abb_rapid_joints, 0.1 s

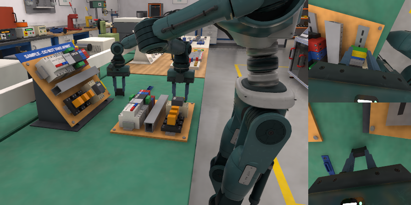R joints 71 16 -100 35 91 -66 -80, 600 -217 37, 0 0 -100, 98 19 0, 31. L joints 68 -4 -108 96 66 -77 15, 272 -94 64, 0 0 -100, -100 1 0, 41. Torso joints 493. Base. Camera 171 865 420, 21 -91 -37, -98 -22 0
T_ROB_R: MoveAbsJ [70.8,15.8,-99.7,35.0,91.4,-66.4,-80.4], vmax, fine, tool0;
T_ROB_R: g_MoveTo 31.0;
T_ROB_L: MoveAbsJ [68.2,-3.5,-108.1,95.9,66.2,-76.8,15.0], vmax, fine, tool0;
T_ROB_L: g_MoveTo 41.0;
Set_torso [492.8];
Set_base [0.0,0.0,0.0];

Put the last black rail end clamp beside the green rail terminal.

T_ROB_R: MoveAbsJ [70.5,15.4,-99.7,34.1,91.5,-66.3,-80.8], vmax, fine, tool0;
T_ROB_R: g_MoveTo 22.0;
T_ROB_L: MoveAbsJ [67.4,-3.7,-108.8,94.8,65.5,-76.2,14.5], vmax, fine, tool0;
T_ROB_L: g_MoveTo 32.0;
Set_base [0.0,-0.1,0.0];
